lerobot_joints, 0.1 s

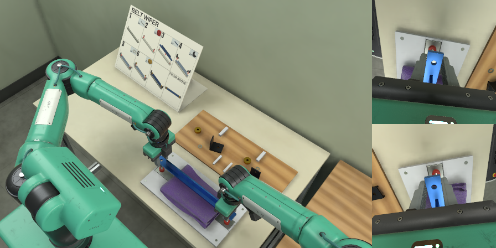R joints 118 37 -123 125 -80 66 -11, 454 -149 70, 0 -1 -100, -100 0 0, 28. L joints 94 45 -96 125 -90 86 -9, 452 158 69, 0 1 -100, 100 1 0, 28. Torso joints 585. Base. Camera 20 -370 1131, 45 42 -79, 67 -74 -1
{"right_j1.pos": 117.7, "right_j2.pos": 36.8, "right_j3.pos": -123.0, "right_j4.pos": 124.8, "right_j5.pos": -80.2, "right_j6.pos": 65.8, "right_j7.pos": -10.7, "right_grip.pos": 25, "left_j1.pos": 94.2, "left_j2.pos": 44.6, "left_j3.pos": -96.1, "left_j4.pos": 125.4, "left_j5.pos": -89.8, "left_j6.pos": 86.0, "left_j7.pos": -9.0, "left_grip.pos": 25, "t1.pos": 584.8, "forward.pos": 0.0, "left.pos": 0.0, "turn_left.pos": 0.0}

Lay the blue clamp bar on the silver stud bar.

{"right_j1.pos": 116.2, "right_j2.pos": 36.7, "right_j3.pos": -123.6, "right_j4.pos": 125.2, "right_j5.pos": -81.8, "right_j6.pos": 64.6, "right_j7.pos": -10.3, "right_grip.pos": 0, "left_j1.pos": 92.8, "left_j2.pos": 44.9, "left_j3.pos": -96.8, "left_j4.pos": 125.8, "left_j5.pos": -91.4, "left_j6.pos": 85.1, "left_j7.pos": -8.7, "left_grip.pos": 16, "t1.pos": 584.9, "forward.pos": -0.1, "left.pos": -0.2, "turn_left.pos": 0.0}
